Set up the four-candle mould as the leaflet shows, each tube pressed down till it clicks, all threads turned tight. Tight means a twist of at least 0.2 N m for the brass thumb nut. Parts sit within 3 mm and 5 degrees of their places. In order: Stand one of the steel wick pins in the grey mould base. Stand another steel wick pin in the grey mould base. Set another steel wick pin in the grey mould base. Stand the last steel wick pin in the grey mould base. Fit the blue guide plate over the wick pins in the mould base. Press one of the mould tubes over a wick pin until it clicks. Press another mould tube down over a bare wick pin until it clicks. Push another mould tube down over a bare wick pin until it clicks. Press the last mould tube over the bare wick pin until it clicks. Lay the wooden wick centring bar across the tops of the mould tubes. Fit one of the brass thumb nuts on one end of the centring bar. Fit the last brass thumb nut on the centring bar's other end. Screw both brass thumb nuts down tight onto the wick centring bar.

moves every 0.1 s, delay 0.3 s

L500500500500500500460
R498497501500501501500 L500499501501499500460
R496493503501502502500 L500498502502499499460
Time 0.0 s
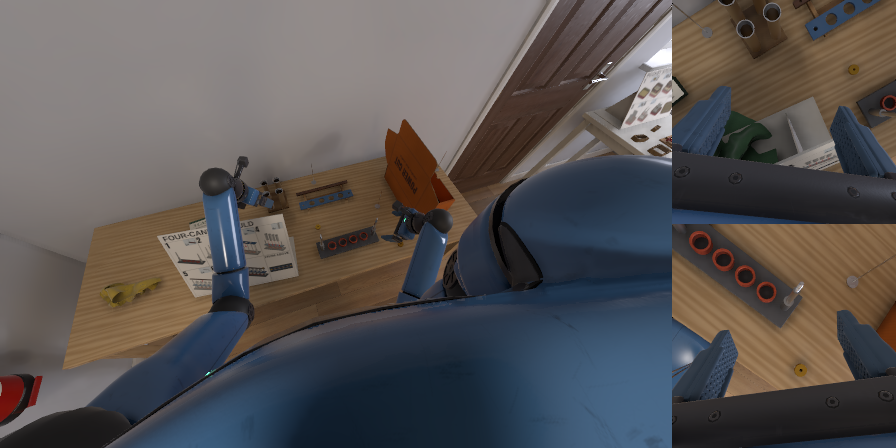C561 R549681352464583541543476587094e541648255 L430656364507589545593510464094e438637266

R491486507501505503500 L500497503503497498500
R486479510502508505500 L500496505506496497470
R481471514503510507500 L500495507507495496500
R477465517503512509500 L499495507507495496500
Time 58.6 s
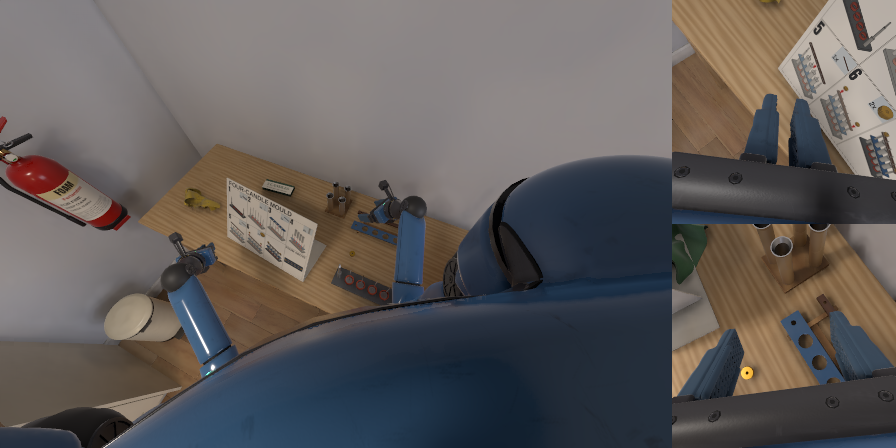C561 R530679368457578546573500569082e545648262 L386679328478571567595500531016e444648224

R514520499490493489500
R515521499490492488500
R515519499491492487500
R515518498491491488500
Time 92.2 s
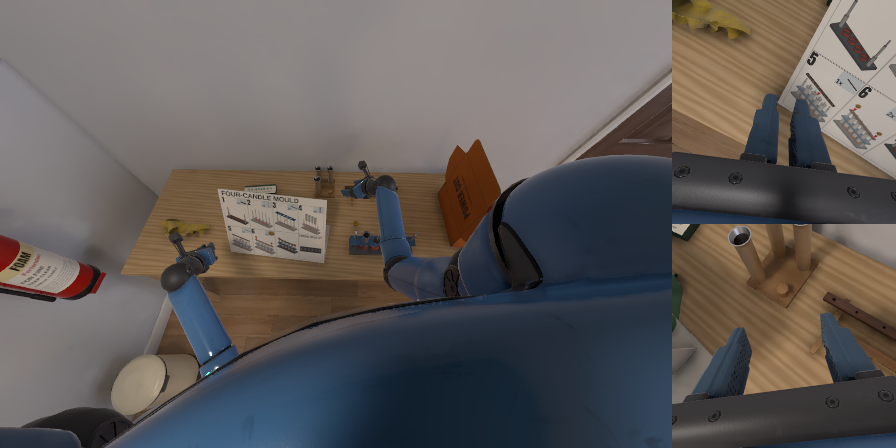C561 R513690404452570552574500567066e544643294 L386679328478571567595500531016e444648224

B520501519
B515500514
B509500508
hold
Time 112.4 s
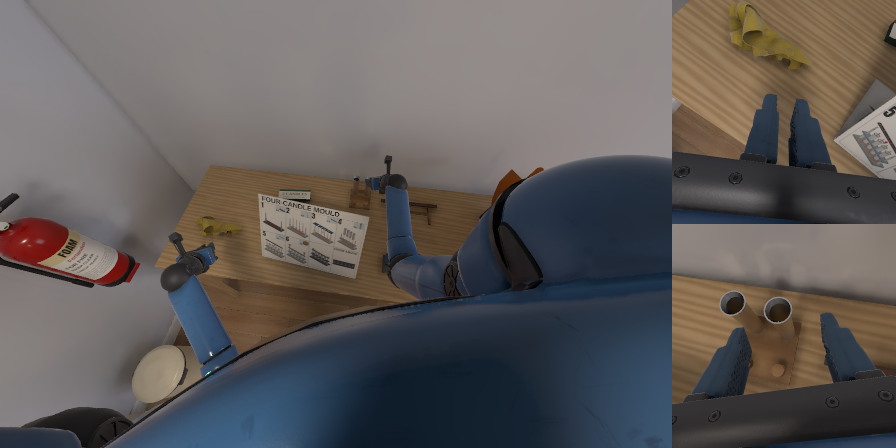C561 R542691415485571569598500522066e547643294 L386680328478571567595500530016e445648223

hold
hold
hold
hold
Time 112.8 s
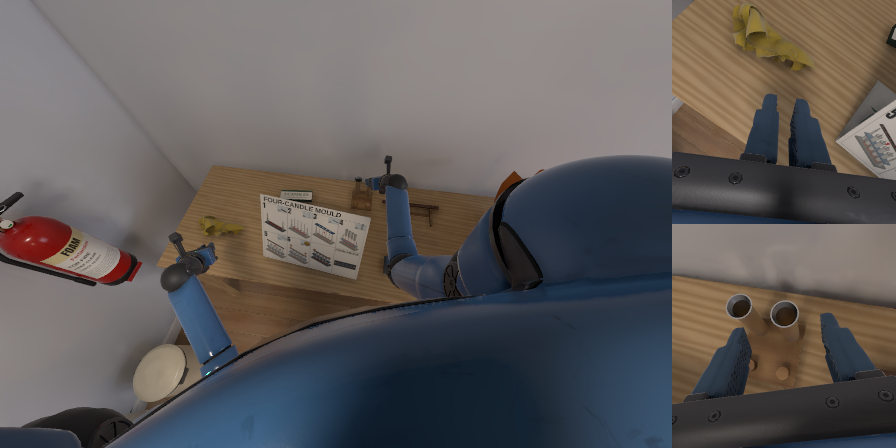C561 R542690416485570569598500522066e546643296 L386679329478571567595500530016e444648225

hold
hold
hold
R500499501
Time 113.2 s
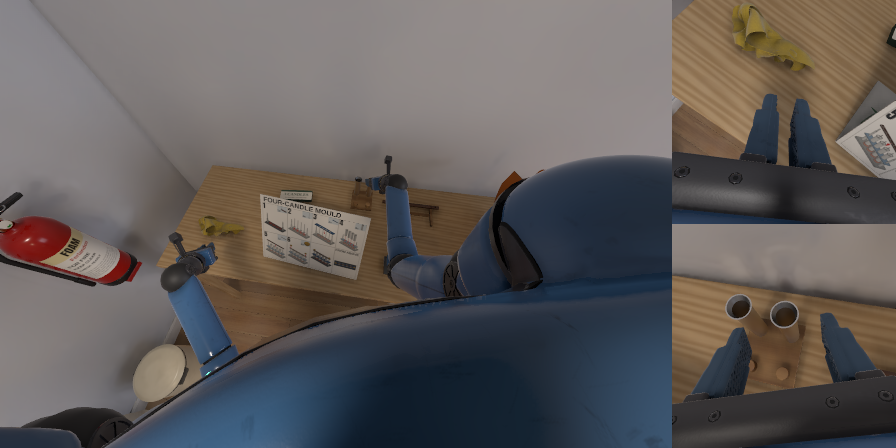C561 R542691415485571569598500522066e547643295 L386679328478571567595500531016e445648224

hold
hold
R500500501
hold
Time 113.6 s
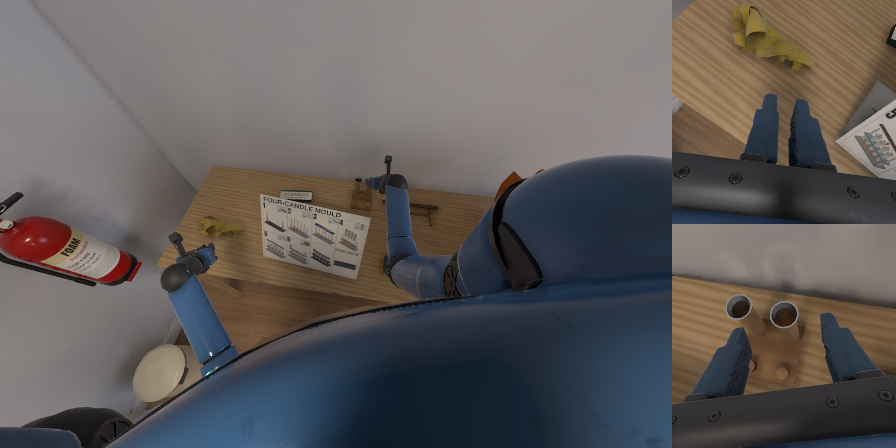C561 R542690416485570569598500522066e546643296 L386679329478571567595500531016e444648225

R500499500
hold
hold
hold
hold
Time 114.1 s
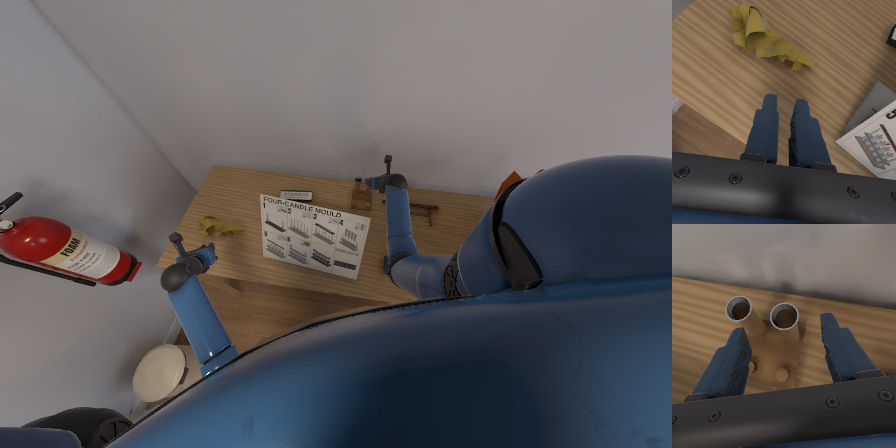C561 R542690416485570569598500522066e546642296 L386679329478571567595500531016e444648224

hold
R500500501
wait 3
R499504502500500500480
R499510504
R498518507
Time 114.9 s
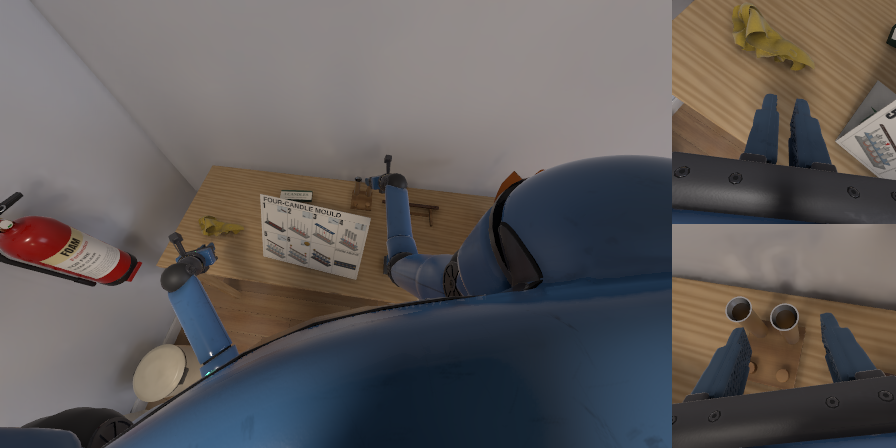C561 R542690416485570569598500522066e546642296 L386679329478571567595500531016e444648224

R498524509
R498526510
R498524510
R498520508
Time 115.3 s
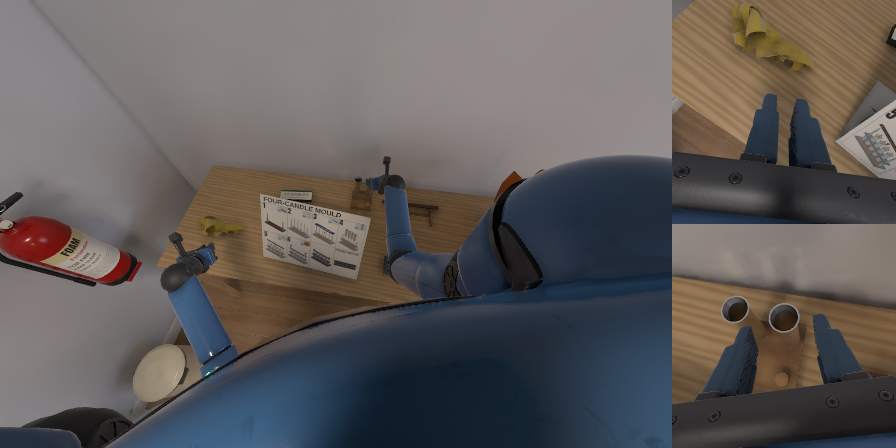C561 R541695418485570569598500522047e546641299 L386679329478571567595500531016e444648224

R498516506
R499511504
R499506502
R500503500
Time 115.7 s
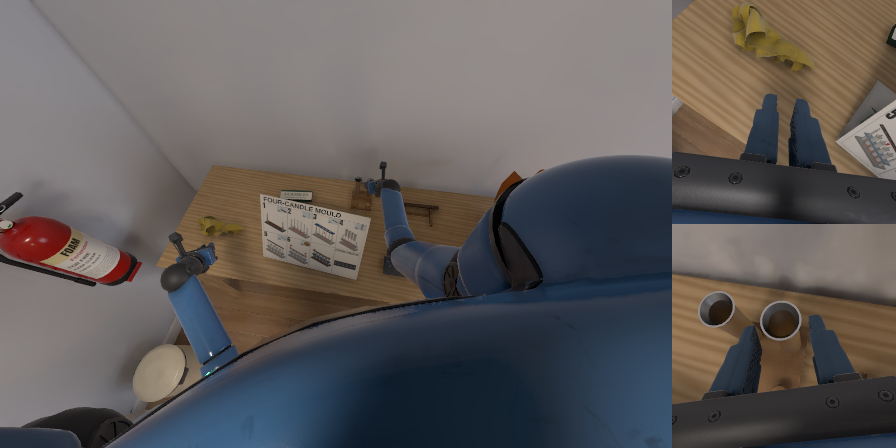C561 R540706422485570569598500522046e546638306 L386679328478571567595500531016e444648224

hold
hold
hold
R500499500500500500460
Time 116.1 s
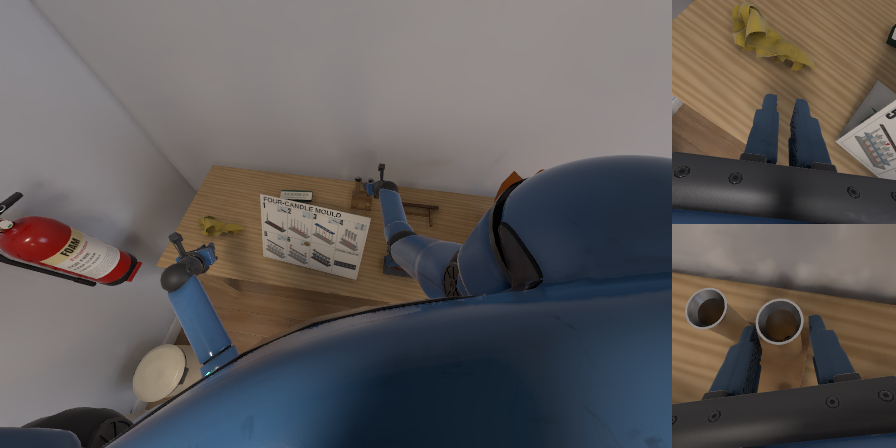C561 R540709424485571569598500522046e546636310 L386679329478571567595500531016e444648224

R500499500500500500460
R500500500500500500460
R500500500500500500462
hold
hold
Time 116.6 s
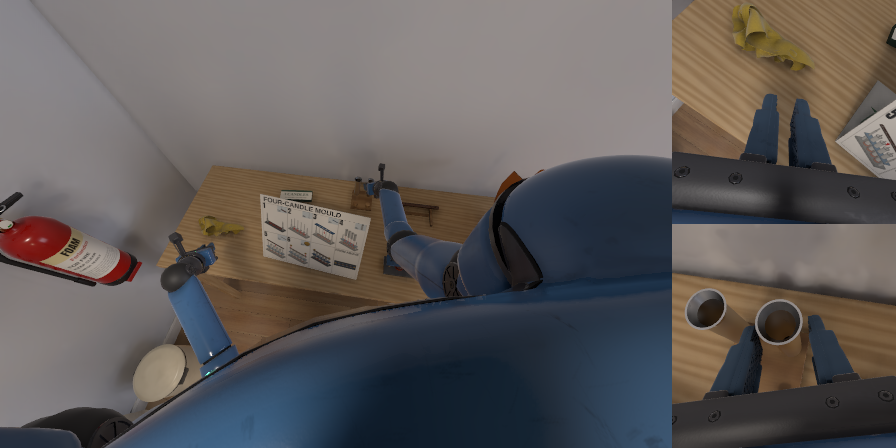C561 R540709424485571569598500521038e546636310 L386679329478571567595500531016e444648224

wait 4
R500498500
R500495500
R500491500
R500487499
R500483499
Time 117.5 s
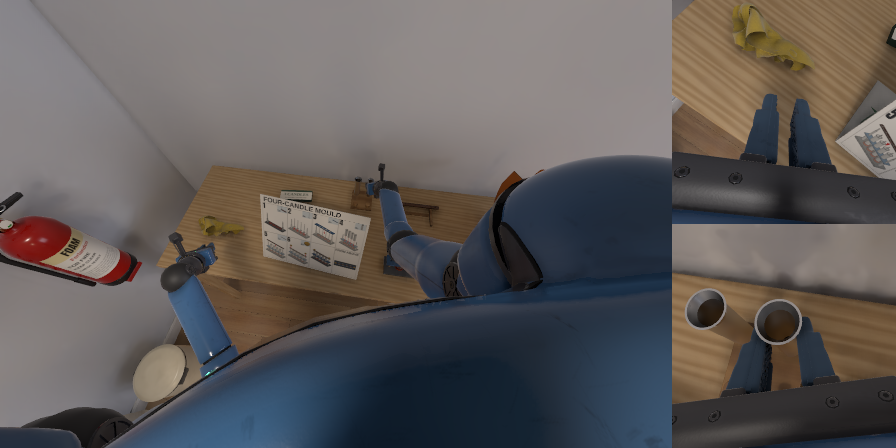C561 R540709424485571569598500521027e546636310 L386679329478571567595500531016e444648224

R500482499
R500483500
R500486500
R500490500
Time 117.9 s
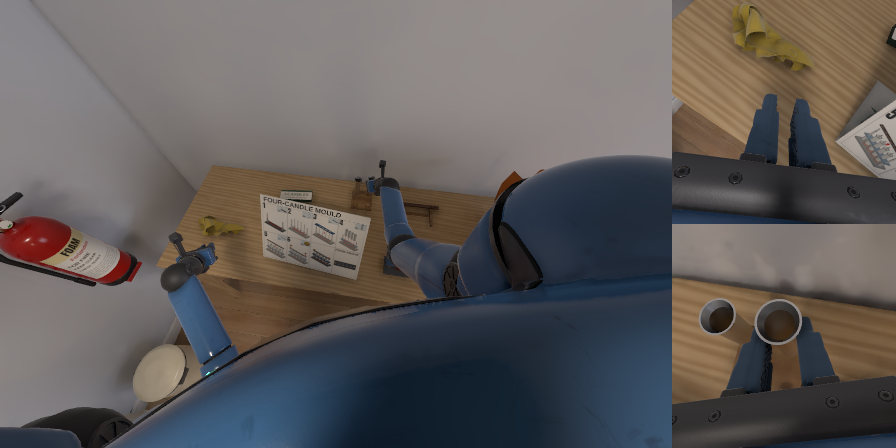C561 R540704424485571569598500521027e546637307 L386679328478571567595500531016e444648224

R500494500
R500497500
hold
hold
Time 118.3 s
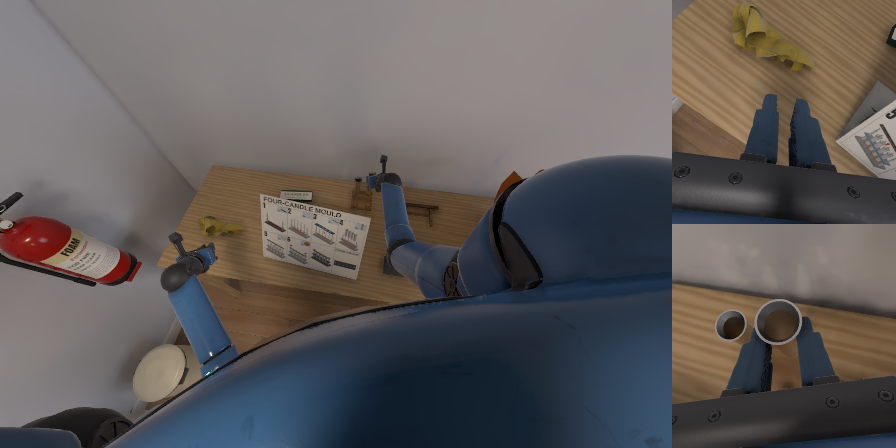C561 R540698424485571569598500522027e546638305 L386679329478571567595500531016e444648224

B499500499
B492500492
B478501480
B463502467
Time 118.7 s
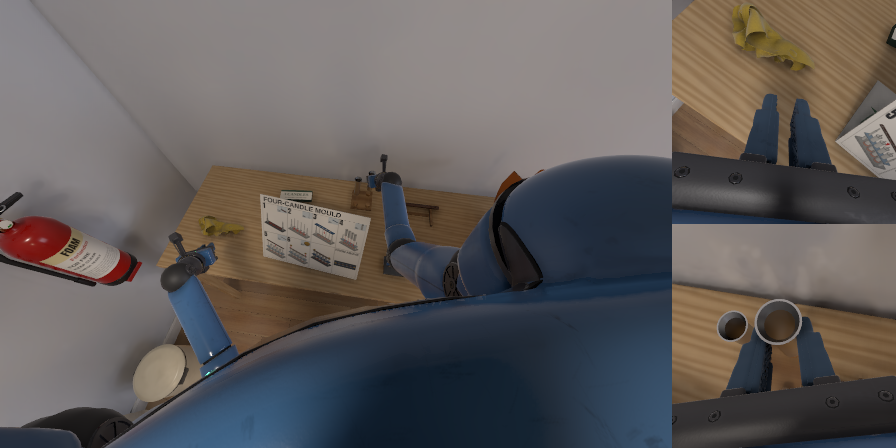C561 R540697424485571569598500522027e546638305 L386679329478571567595500531016e444648224

B452502457
B446502451
B445503450
B450503453
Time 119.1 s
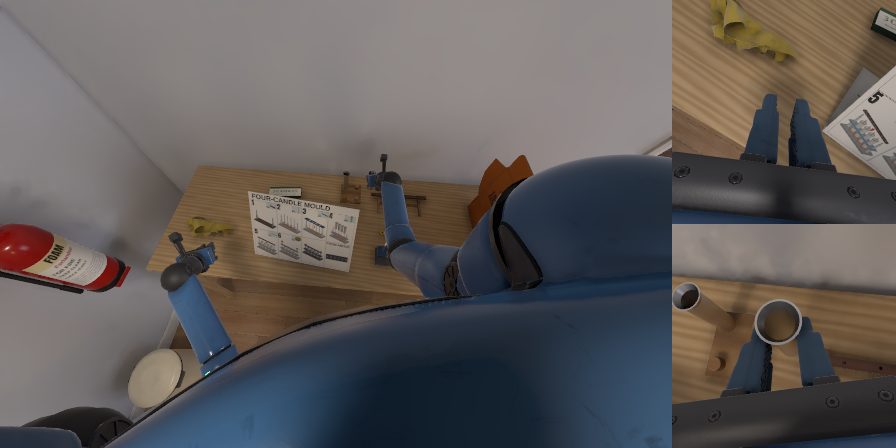C561 R541698422485571569598500522027e545638306 L386680327479571567595500530016e445648223

B459503461
B473502473
B488501487
hold
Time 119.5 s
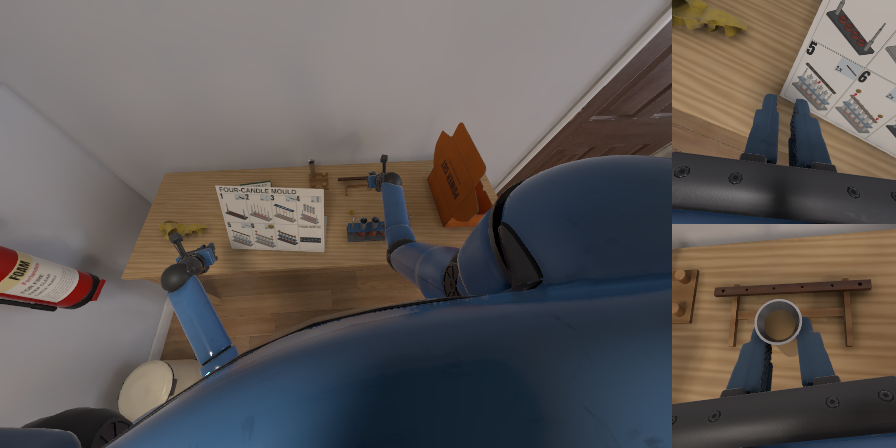C560 R539696425484570570598500522027e542639310 L385678329478570568595500531016e442648228

hold
hold
hold
hold
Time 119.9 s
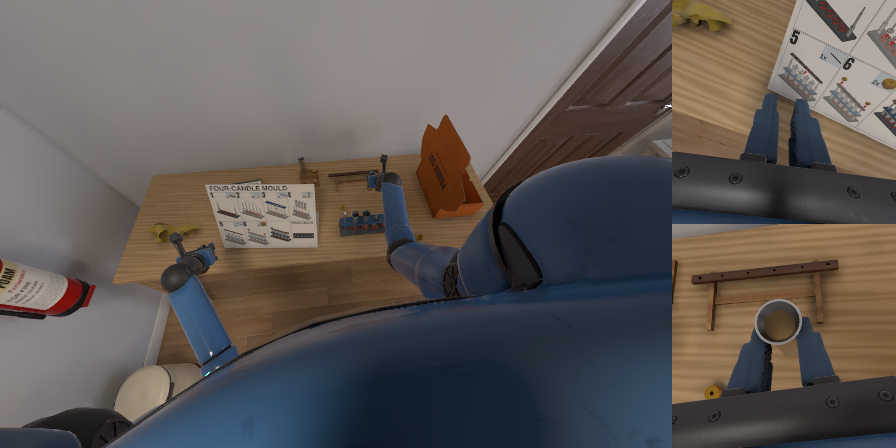C561 R540697424485570569598500522027e546639305 L386679329478571567595500531016e445648225

hold
hold
hold
hold
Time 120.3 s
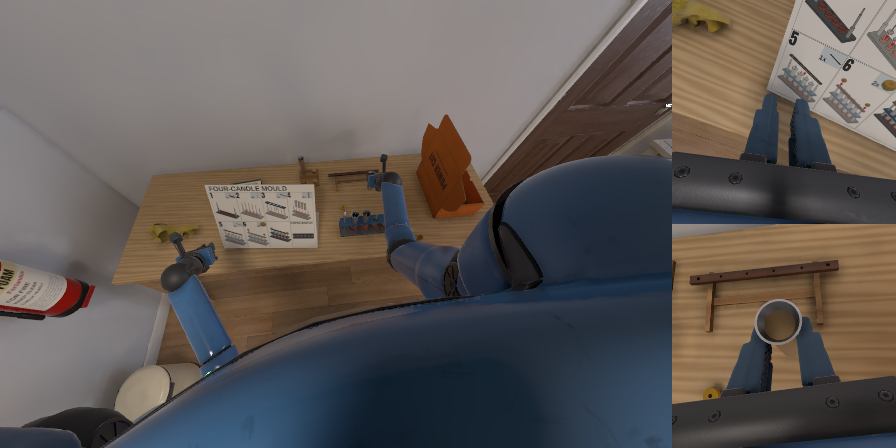C561 R540697424485571569598500522027e546638306 L386679329478571567595500531016e444648225

R500496497500499500500
R501489491
R502480483500497500500
R502473477500496500500
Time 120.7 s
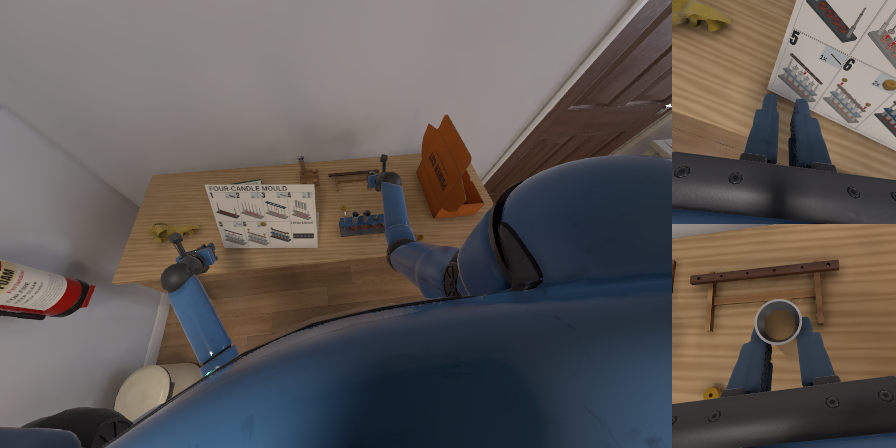C561 R540697423485571569598500522027e546638305 L386679328478571567595500531016e445648224

R502466472500495500500
R502463468500494500500
R503465465500493500500
R503469462500493500500
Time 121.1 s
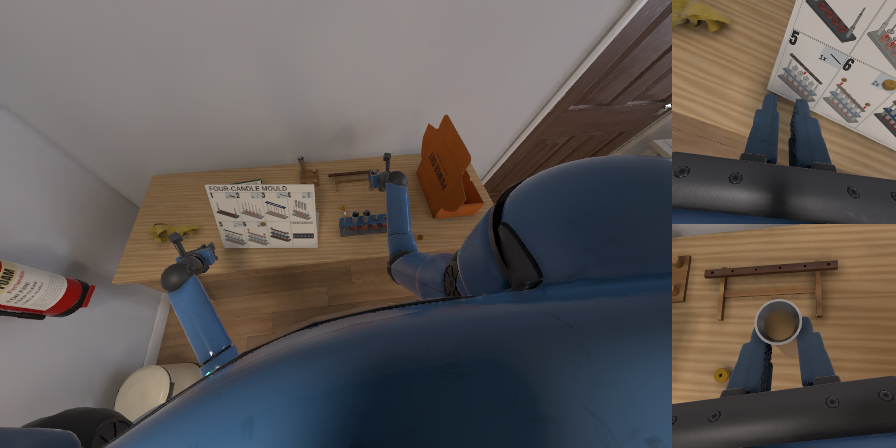C561 R541687416482571568597500526027e546642298 L386679329478571567595500531016e444648225

R503477458500493501500
R504485456500493501500
R503493458500493500500
R503498462499494500500
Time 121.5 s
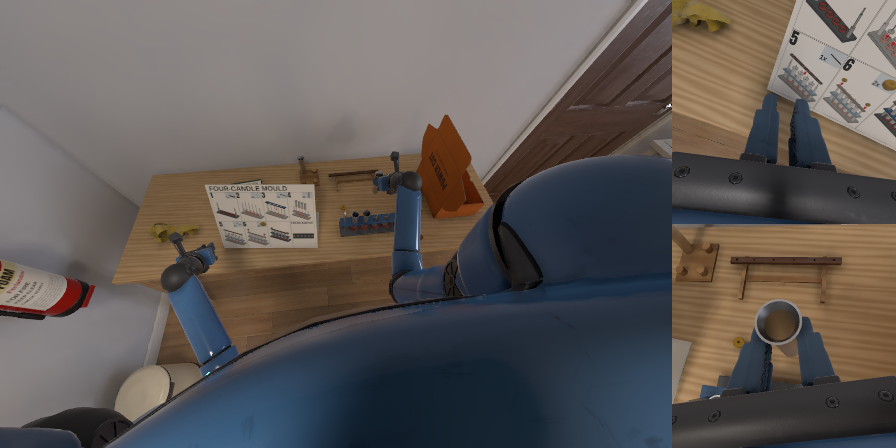C561 R542672400475570567593499536027e547646284 L386679328478571567595500530016e444648224

R502500472499496500500
R501500483500497500500
R500501493
hold
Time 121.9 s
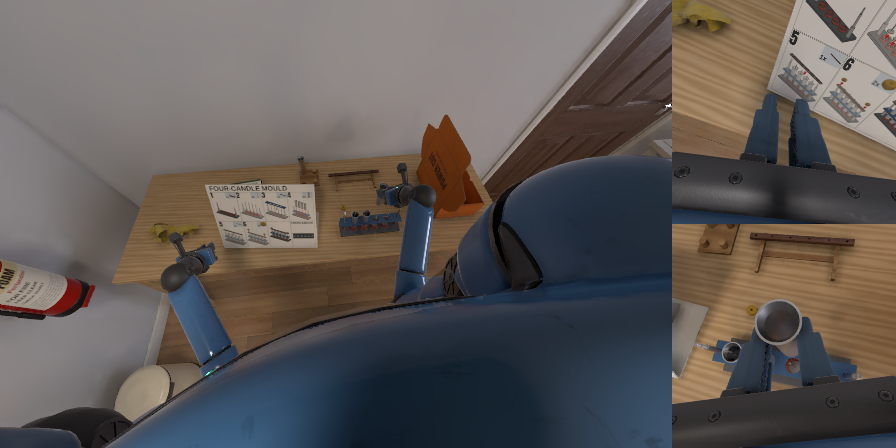C561 R544669382469571564590500544027e546648271 L386679329478571567595500530016e444648225

hold
hold
hold
hold
